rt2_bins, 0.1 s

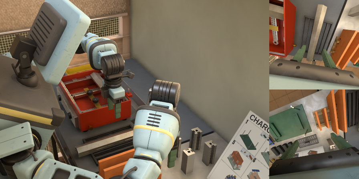R 477 -318 242, 0 0 -100, 0 100 0, 110. L 435 24 177, 0 0 -100, 9 -100 0, 56. Base. Camera 107 -1007 943, 32 79 -53, 93 -37 0

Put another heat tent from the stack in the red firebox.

0 128 128 128 128 128 128 0 128 128 120 128 128 128 126 128 128 128
